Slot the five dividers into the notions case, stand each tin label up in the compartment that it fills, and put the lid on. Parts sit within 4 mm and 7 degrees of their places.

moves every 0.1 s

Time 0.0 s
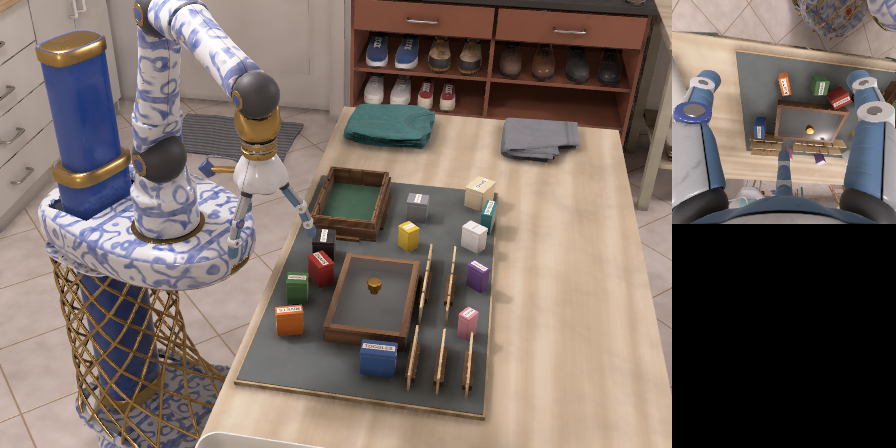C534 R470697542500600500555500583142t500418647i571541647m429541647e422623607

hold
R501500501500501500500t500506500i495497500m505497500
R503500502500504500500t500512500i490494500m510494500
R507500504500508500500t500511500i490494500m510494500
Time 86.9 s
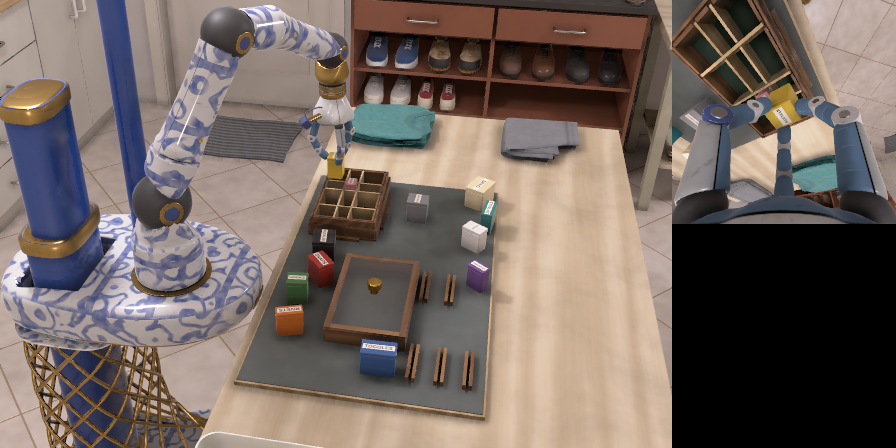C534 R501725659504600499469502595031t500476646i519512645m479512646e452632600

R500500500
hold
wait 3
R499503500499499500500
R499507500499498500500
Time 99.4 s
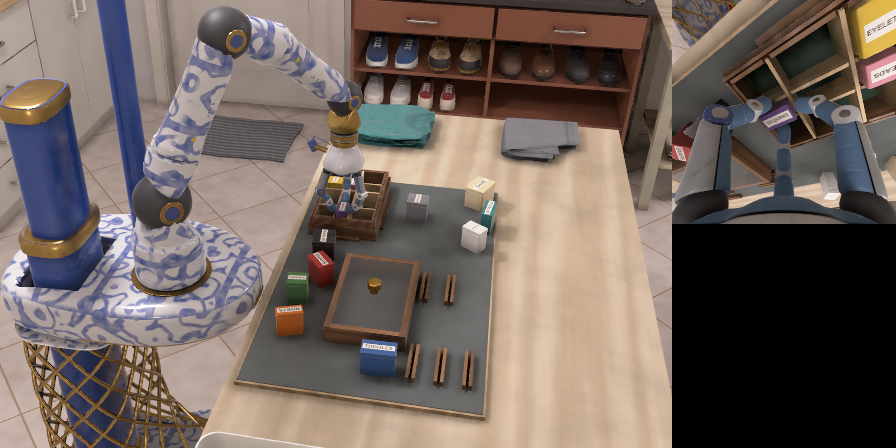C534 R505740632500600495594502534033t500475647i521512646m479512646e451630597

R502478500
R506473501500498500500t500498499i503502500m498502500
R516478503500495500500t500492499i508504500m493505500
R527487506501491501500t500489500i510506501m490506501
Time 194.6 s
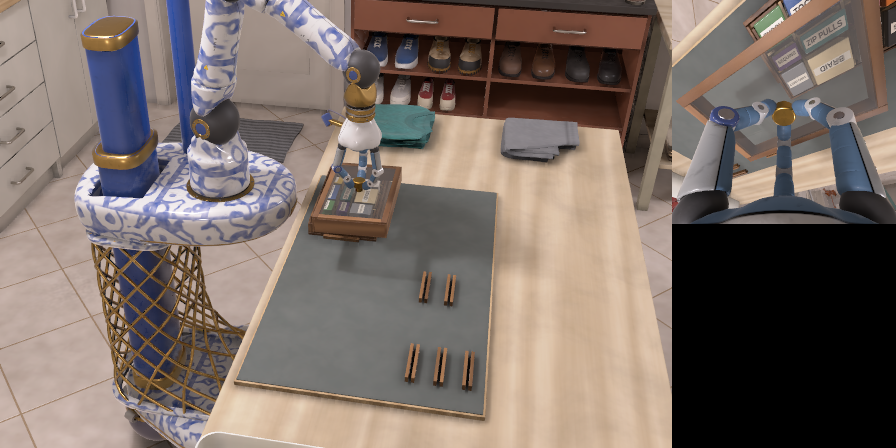C534 R513720624500600499594500533021t500481646i515510646m484509646e447622656

R495499549
R495499548
R496500543
R497503534
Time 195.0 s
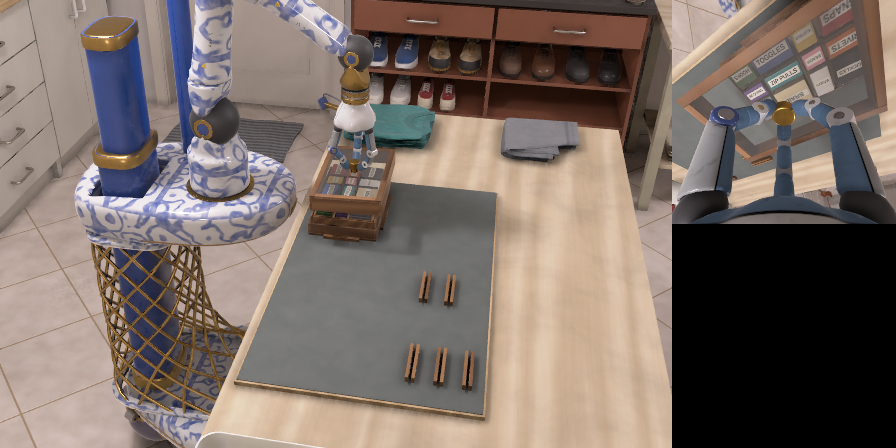C534 R510720644500600499594500534021t500481646i515510646m484509646e440621662

R498510521
R499515511
R500515504t500517491i478486486m518489489
R500511502
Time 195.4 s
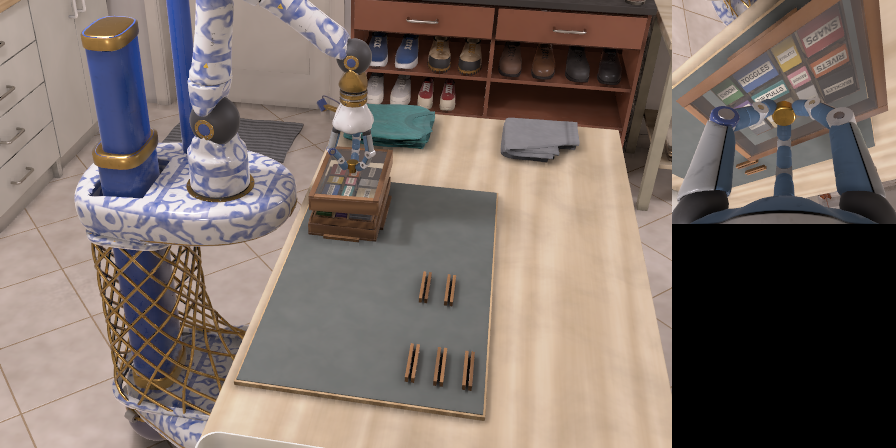C534 R510725650500600500594500534021t500481646i515510646m484509646e441621662

R500505500
hold
hold
Rm518490490
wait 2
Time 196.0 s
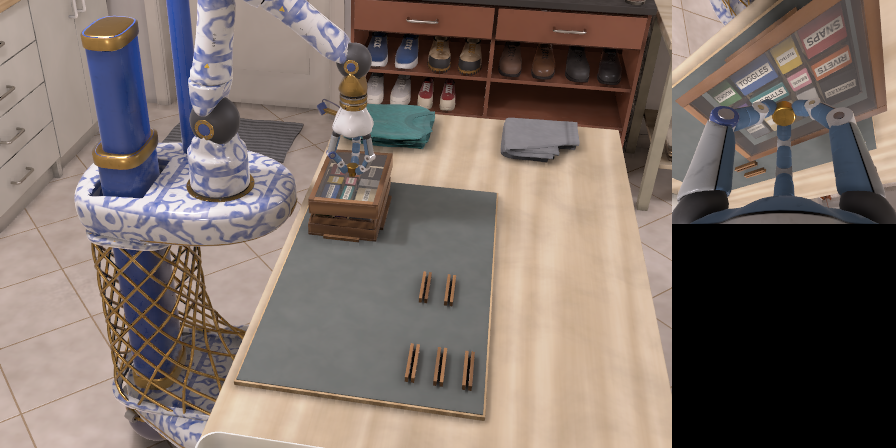C534 R510727650500600500594500534021t500482646i515510646m484509646e442621662

hold
R499500500500500501500
R499503500501499501500
R500505500501499502500
R500505500
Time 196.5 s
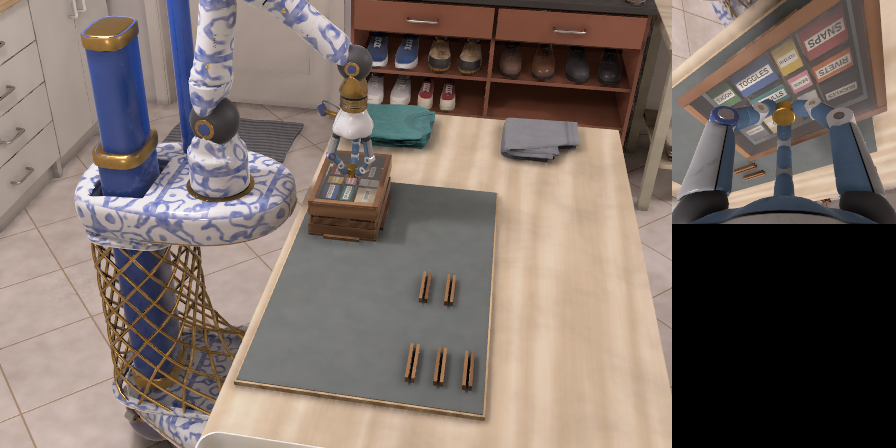C534 R510728650498600501594501535021t500482646i515510646m484509646e444622661

R500504500
R499503500
R499504500
R500505500
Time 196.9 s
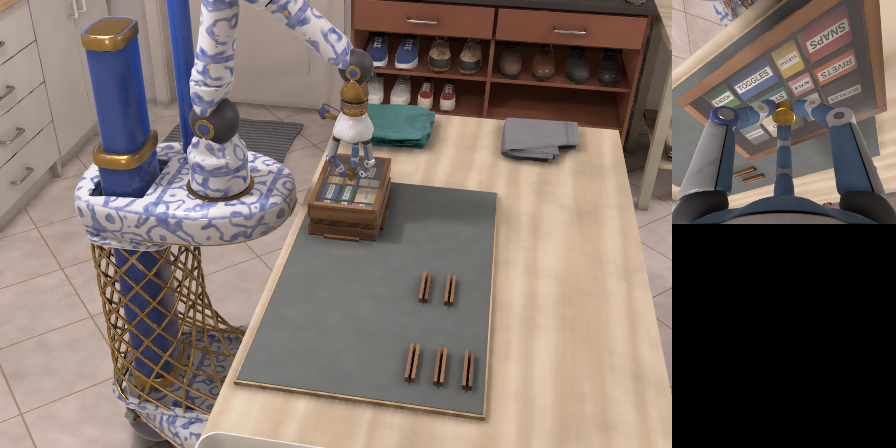C534 R509730650498600501594502535021t500482646i515510646m484509646e445622660

R500505500
R500505500
R500505500
R500505500
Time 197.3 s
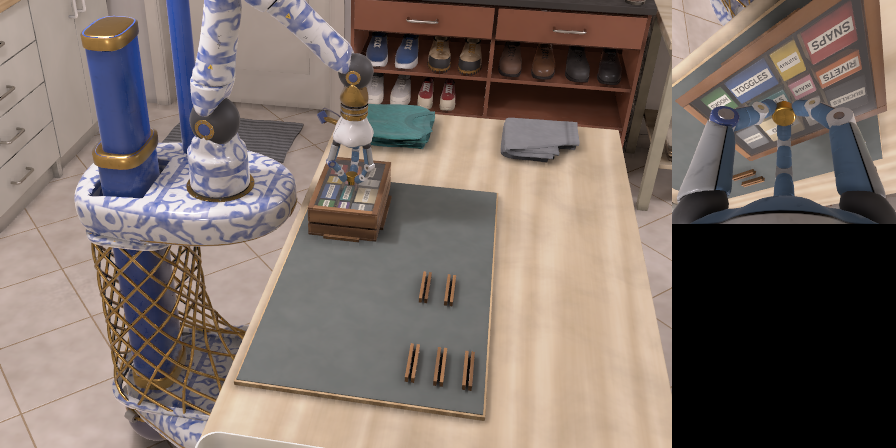C534 R509733650498600501594502535021t500482646i515510646m484509646e446622660

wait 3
R500500500t499517491m517491491
hold
hold
Rt499512495i485490492m512494495
Rt500503499i496497498m503498499
Rt500499500i501500500m499500500
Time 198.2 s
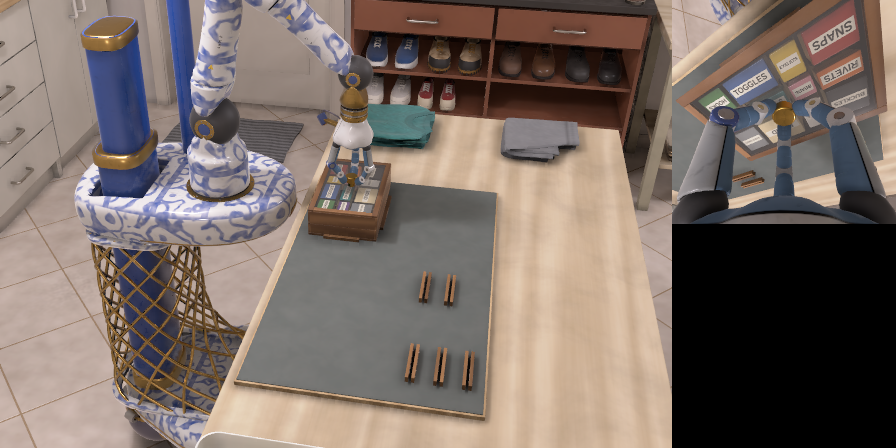C534 R509733650498600501594502535023t500480647i516511646m483510647e447622660

Rt500499500i501501500m499501500
Rt500498500i501501500m499501500
Ri501501500m499501500
Rt500499499m499501499
hold
R500500500t500499500i501500500m499500500
Ri502500500m498500501
Rt500499501
hold
Rt500499500i501500500
R500498500
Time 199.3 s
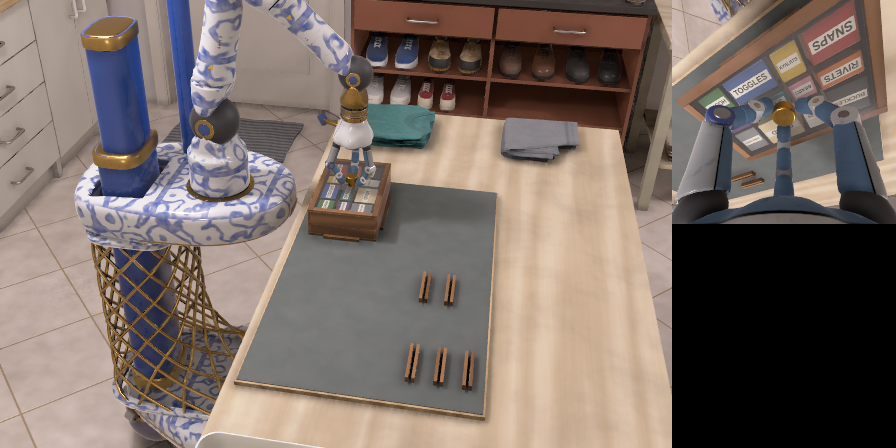C534 R509734650498600501594502535030t500477647i520512646m480511647e447622660

R500493500
R500484500t500496500i504502500m497502500
R500473500t500491500i508504500m492505500
R500464500t500486500i512507500m487507500
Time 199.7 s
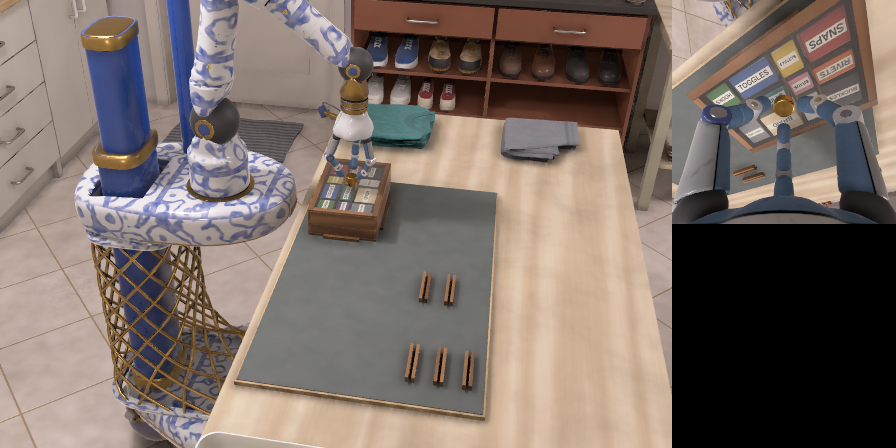C534 R509727650498600501594502535038t500473647i523514646m477513647e443622661

R500459500t500484500i515508500m485509500
R500457500t500484500i515508500m485509500
R501457500
R500463499
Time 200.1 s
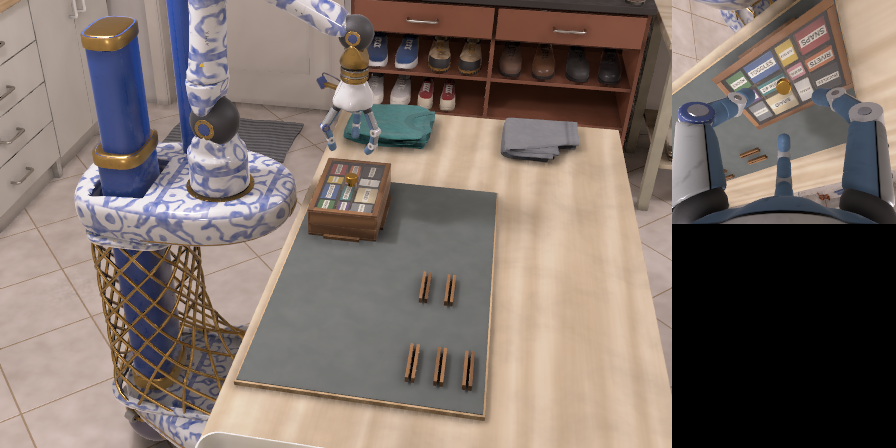C534 R509709650498600501594501535076t500454647i539522647m460523647e435621664

R500473499
R500483500i501501500
R501492500
hold
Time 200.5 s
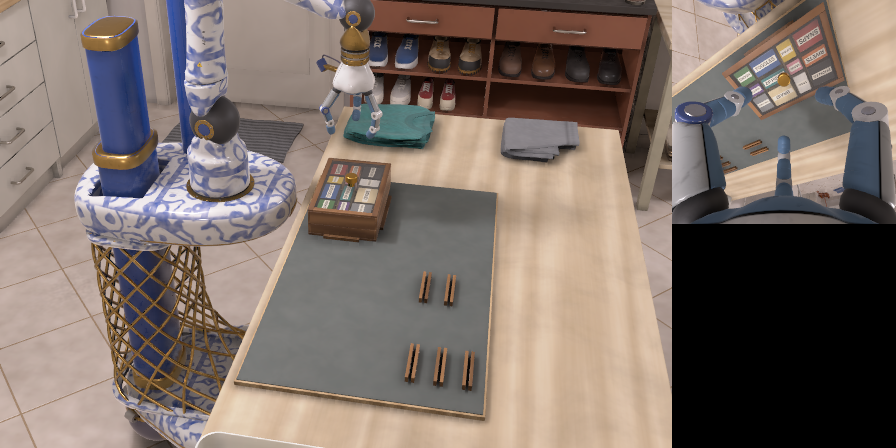C534 R509701650498600501594501535080t500452647i541524647m458524647e433621664

hold
hold
hold
hold
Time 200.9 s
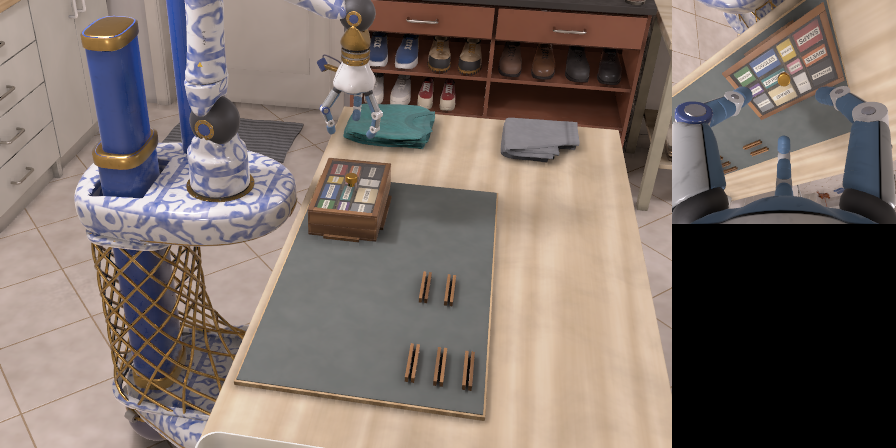C534 R509701650498600501594502535080t500452647i541524647m458524647e433621664

hold
hold
hold
hold
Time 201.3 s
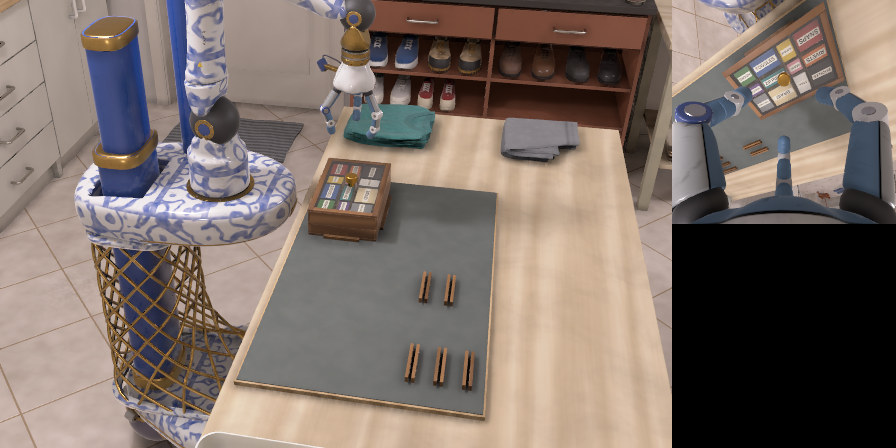C534 R509701650498600501594502535080t500452647i541524647m458524647e433621664

done
